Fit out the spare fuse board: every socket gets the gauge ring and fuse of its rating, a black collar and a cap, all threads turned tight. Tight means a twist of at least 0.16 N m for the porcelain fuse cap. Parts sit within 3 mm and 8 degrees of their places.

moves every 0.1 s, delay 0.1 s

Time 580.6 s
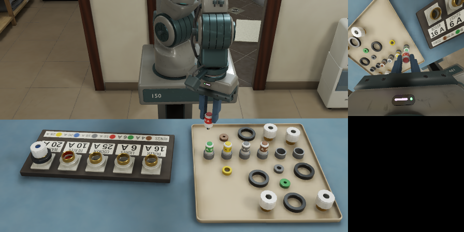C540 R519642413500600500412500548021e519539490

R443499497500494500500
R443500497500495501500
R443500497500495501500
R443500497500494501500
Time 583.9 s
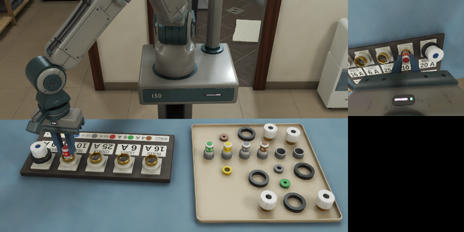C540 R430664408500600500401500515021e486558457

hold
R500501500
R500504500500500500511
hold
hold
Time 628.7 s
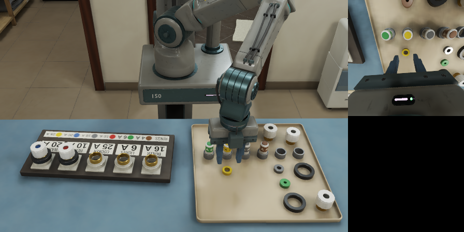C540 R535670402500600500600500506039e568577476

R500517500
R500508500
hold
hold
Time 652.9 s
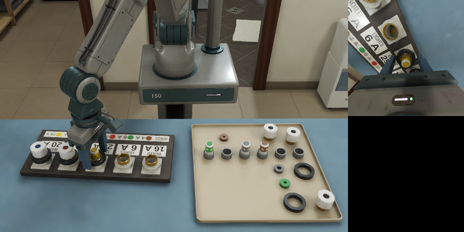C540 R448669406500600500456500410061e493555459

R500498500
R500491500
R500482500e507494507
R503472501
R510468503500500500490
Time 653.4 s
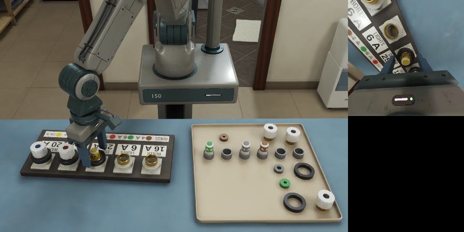C540 R448666406500600500456500410061e494554460

R525473506500498500500
R540482509501496500500
R551491511501494500500
R555496512500493500500
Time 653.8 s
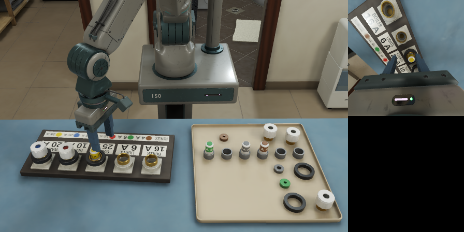C540 R457655408500600500458500409051e499547469

R556499513500492500500
R557500513500492499500
R557500512500492499500e517491520
R556500513501492500500
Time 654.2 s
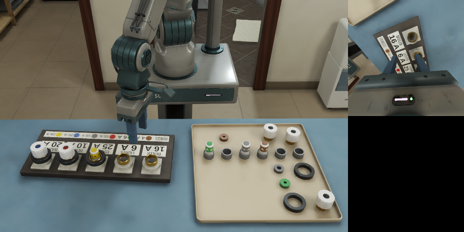C540 R480654413500600500468500405051e506542479

R556500513501492500500
R556500513500492500500
R556500512500492499500
R557500512500491499500
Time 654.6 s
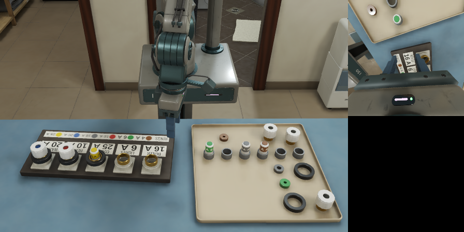C540 R502654419499600500479500402051e512539487

R556500512500491500500
R556500513500492500500
R556500513500492499500
R557500512500492499500
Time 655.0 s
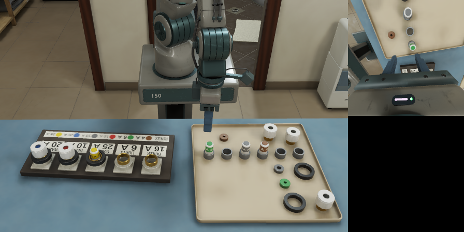C540 R525654424499600500491500400051e516538492

R556500512500492500500e518503504
R556500513500492500500e520504503
R556502512500492499500e521506501
R555506512501492499500
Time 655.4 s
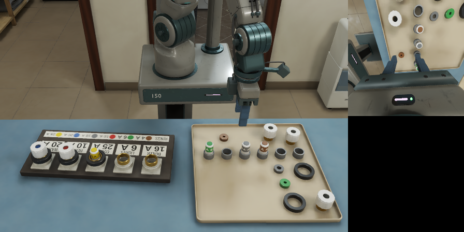C540 R548654430499600500502500400051e523539493

R547513510500493500500
R537519509500495500500
R520519505
R508516501500499499500
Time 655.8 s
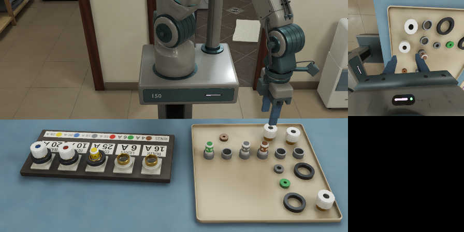C540 R567659434499600500512500401051e532543492

R501509500
hold
hold
R499500500
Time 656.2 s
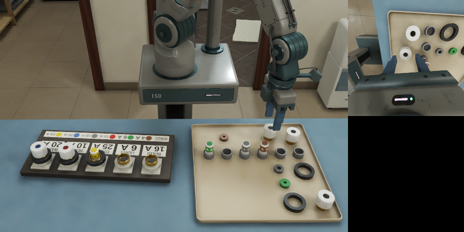C540 R570663435500600500513500401051e534544490

hold
hold
R500506500
R499513501
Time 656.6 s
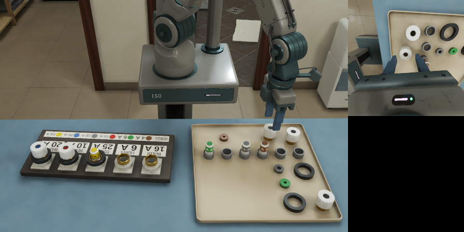C540 R569663435500600500513500401051e534544490

R499519500
R500520500
R500517500
R500512500
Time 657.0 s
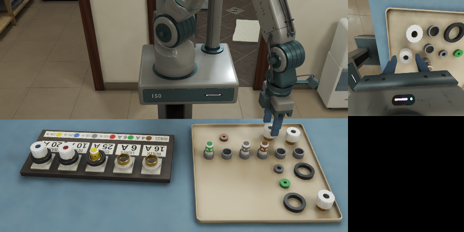C540 R569670435500600500513500401051e537547487

R500506500
R500502500
hold
R500499500500500500460
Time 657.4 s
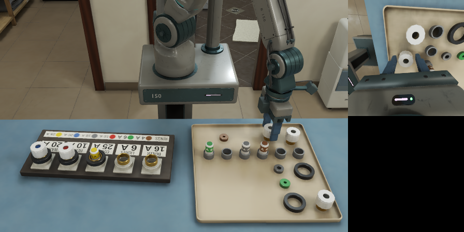C540 R569673435500600500513500401051e539548485

R500500500500500500460
R500500500500500500460
R500500500500500500490
R500500500500500500490
R500500500500500500490
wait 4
R500491500
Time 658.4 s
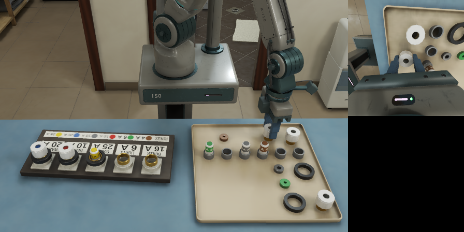C540 R569673435500600500513500401036e539548485

R499480500
R497464500500499500500
R493454499500497500500
R484450496500496500500
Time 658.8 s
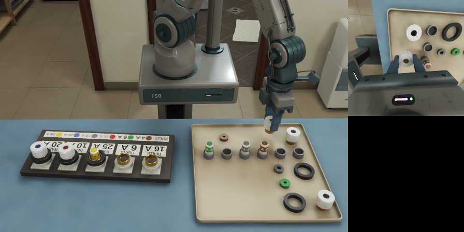C540 R569663435500600500514500401036e535545488

R472453494500495500500
R460464491500494500500
R452475489501493501500
R446488488501493501500
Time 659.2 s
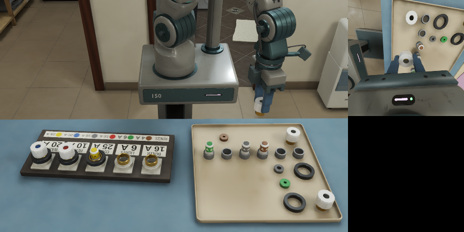C540 R556646432501600500521500402036e522538496

R444496488500494501500
R443500488500494500500
R444499487500494500500
R444500487500494501500e491499497
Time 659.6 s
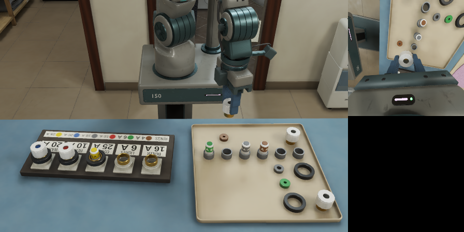C540 R534644427501600500530500405036e514536497

R443500487500494501500e493500496
R443500487500494501500
R443500487500494500500
R443500487499494500500
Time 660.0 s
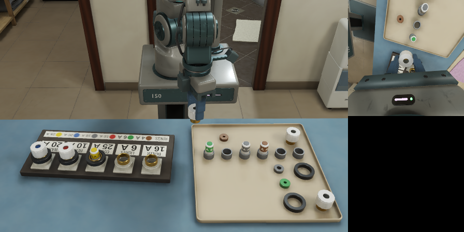C540 R511644421500600501538500408036e510537495

R443500487499494501500
R444500487500494501500
R444499487500493501500
R443499488500493500500
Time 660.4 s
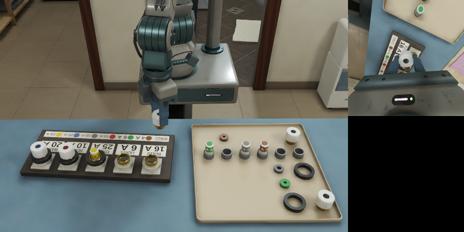C540 R488644415500600500546500411036e506538489

R443499488500494500500
R444501487500494501500e488510475
R445502487500494501500e486512474
R448503488500494501500e483513475
